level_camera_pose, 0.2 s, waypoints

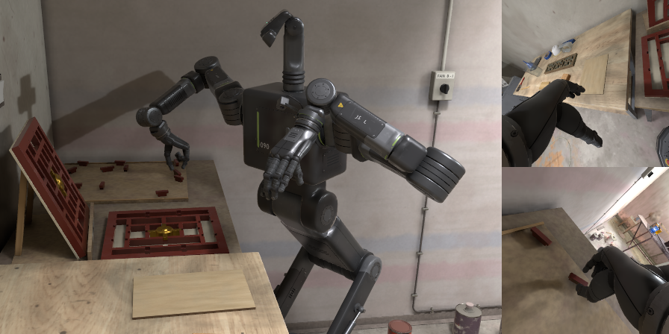R -254 602 1910, 0 100 -1, 88 0 47, 15, tips 15 25 124, 15 68 125, 6 43 74, -10 40 66, -21 39 60. L 82 416 1183, 0 100 0, 70 0 72, 96, tips 15 12 123, 21 -106 124, 4 -106 125, -13 -107 122, -28 -104 102. Base. Camera 1497, 1 30 95, 100 -2 0
R436651727500600499588500547015t500500500i500500500m500500500r500500500l500500500 L521604546500600500570500572096t500500500i500500500m500500500r500500500l500500500 B500500500

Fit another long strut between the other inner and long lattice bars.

hold
